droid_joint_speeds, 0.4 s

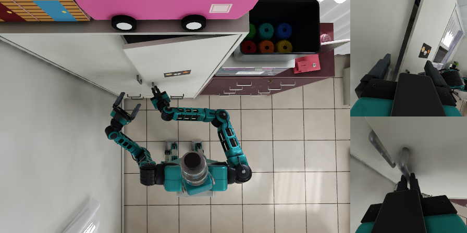R joints 68 -11 -76 84 21 -78 60, 498 210 1059, 70 36 -61, 46 -89 0, 12. L joints 7 12 43 128 95 -66 -33, 419 322 1213, 79 -53 30, -59 -80 14, 94. Torso joints 258. Camera 303 100 2290, 3 0 -100, -1 -100 0

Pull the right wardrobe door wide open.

[-0.14, 0.47, -0.02, 0.91, 0.23, 0.06, -0.30, 1.00, 0.00, 0.00, 0.00, 0.00, 0.00, 0.00, 0.00, 0.00, 0.000]
